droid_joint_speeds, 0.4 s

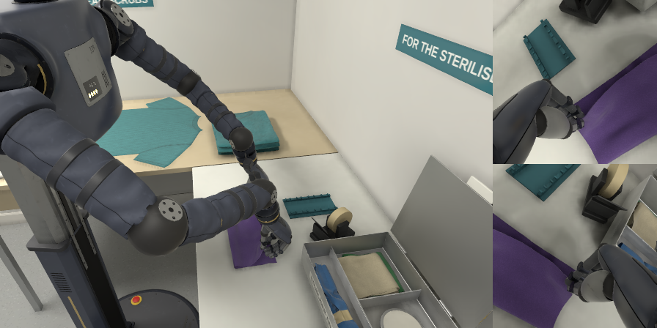R joints 53 16 -90 69 50 -56 48, 500 -23 903, -39 -3 -92, 88 28 -38, 0, tips 13 43 125, 22 48 125, 4 51 126, -12 47 121, -28 49 109. L joints 32 39 -68 92 34 -64 66, 447 173 902, -36 -14 -92, -91 -15 38, 0, tips 16 -41 125, 22 -52 126, 4 -48 126, -12 -47 122, -28 -49 109. Torso joints 936. Base. Camera 496 -663 1611, -6 83 -56, 100 6 -1

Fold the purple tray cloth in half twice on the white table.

[0.03, -0.10, -0.03, -0.23, 0.18, 0.00, -0.11, 1.00, 0.000, 0.000, 0.000, 0.000, 0.000, 0.000, 0.000, 0.000, 0.000, 0.000, 0.000, 0.000, 0.000, 0.000, 0.000, 0.03, -0.06, 0.00, -0.16, 0.13, 0.00, -0.10, 1.00, 0.000, 0.000, 0.000, 0.000, 0.000, 0.000, 0.000, 0.000, 0.000, 0.000, 0.000, 0.000, 0.000, 0.000, 0.000, 0.004, 0.000, 0.000, 0.000]
